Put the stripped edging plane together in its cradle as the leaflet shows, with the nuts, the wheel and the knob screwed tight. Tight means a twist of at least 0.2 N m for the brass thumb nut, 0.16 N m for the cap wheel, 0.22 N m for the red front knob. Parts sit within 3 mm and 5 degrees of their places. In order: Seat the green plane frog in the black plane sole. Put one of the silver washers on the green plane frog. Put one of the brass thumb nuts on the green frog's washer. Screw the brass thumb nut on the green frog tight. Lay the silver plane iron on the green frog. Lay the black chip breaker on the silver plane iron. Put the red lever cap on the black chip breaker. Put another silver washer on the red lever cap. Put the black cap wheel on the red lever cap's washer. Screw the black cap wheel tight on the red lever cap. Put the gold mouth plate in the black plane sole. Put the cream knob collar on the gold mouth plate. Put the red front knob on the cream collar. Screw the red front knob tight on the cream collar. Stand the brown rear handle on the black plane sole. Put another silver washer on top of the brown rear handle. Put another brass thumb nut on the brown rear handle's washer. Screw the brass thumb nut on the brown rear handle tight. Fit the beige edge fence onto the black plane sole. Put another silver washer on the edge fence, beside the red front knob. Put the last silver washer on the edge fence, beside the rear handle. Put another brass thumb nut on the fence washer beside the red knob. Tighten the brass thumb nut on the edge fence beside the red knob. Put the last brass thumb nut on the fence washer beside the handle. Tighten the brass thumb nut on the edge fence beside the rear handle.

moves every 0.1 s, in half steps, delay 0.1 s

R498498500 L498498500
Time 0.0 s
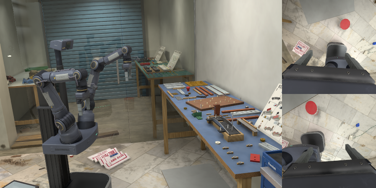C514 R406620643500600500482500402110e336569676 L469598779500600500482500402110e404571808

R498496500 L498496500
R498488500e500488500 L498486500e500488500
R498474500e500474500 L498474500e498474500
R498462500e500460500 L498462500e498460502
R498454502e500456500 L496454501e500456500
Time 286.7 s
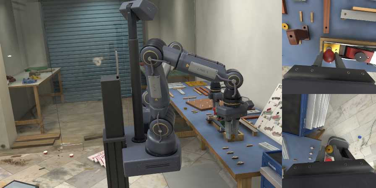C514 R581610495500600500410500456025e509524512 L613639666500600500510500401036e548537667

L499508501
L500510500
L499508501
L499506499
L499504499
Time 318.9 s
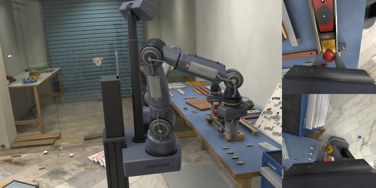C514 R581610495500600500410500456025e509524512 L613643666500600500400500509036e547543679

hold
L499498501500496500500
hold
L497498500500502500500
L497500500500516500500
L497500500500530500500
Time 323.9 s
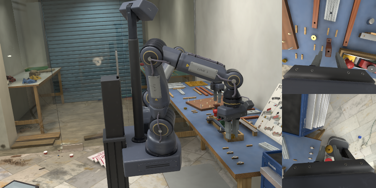C514 R581610495500600500410500456025e509524512 L623631694500600500521500402044e552544675

L496532502
L496538502500498500505
L497540500
L497536500
L497524500
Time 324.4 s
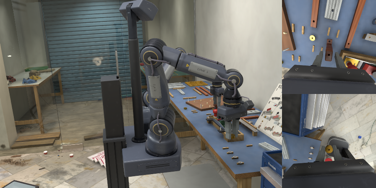C514 R581610495500600500410500456025e509524512 L623640694500600500523500403039e555547676

L497514500
hold
L500502500
L500500500500500500461
hold
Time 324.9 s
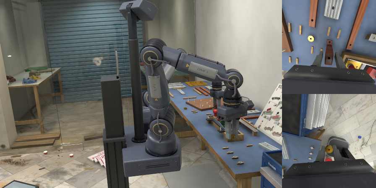C514 R581610495500600500410500456025e509524512 L623643694500600500523500403039e556548676

hold
hold
hold
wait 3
L497480500
L497462494500498500500
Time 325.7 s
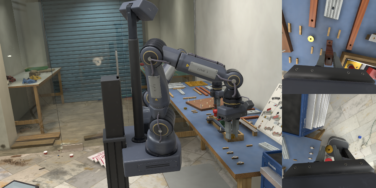C514 R581610495500600500410500456025e509524512 L623642694500600500523500403024e555548676

L496434478500490500500
L496418456500480500500
L495402437500472500500
L495398422500466500500
L494400414499460499500
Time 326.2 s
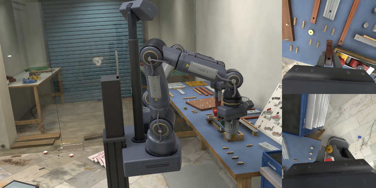C514 R581610495500600500410500456025e509524512 L622621683500600501541501409024e549538669

L494408405499456499500
L492428393499452501500
L494448381499448501500
L493464370500442500500
L493474370500440500500
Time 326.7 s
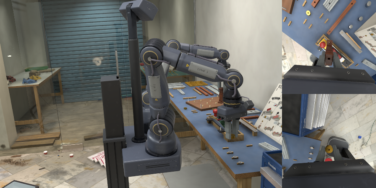C514 R581610495500600500410500456025e509524512 L621605655500600500576500435024e544531657

L492480366499438499500
L492480372497440500500
L492480372499440499500
L494480379499444499500
L493482391499448499500
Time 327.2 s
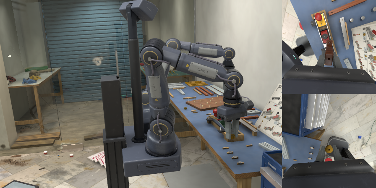C514 R581610495500600500410500456025e509524512 L620600621501600500598500482024e545529643

L492486410499456501500
L495492428499466501500e512506465
L496500448500476500500e510506477
L496510472499486499500
L497516489499494499500
